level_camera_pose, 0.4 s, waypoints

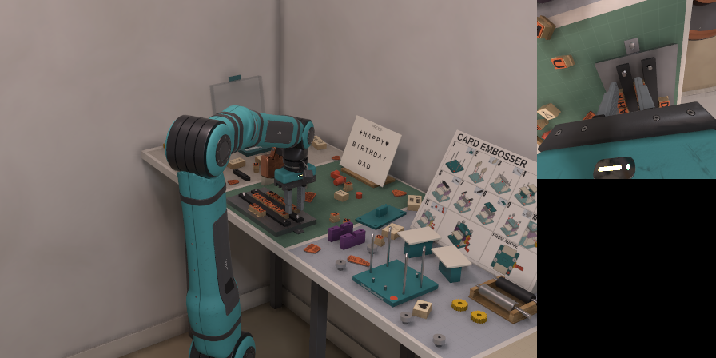R 78 1055 2133, 0 100 0, -82 0 -57, 29. Camera 1904, 0 41 91, 100 0 0
R519764783500600500418500443029

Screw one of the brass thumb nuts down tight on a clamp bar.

R503753801500600500429500429037
